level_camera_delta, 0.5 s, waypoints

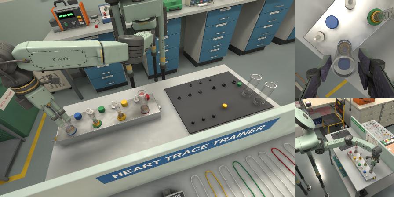R -384 369 302, 0 100 0, 87 0 -50, 48. Base. Camera 521, -8 71 70, 99 11 0

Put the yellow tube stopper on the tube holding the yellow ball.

R554438508500492500487 B500500500
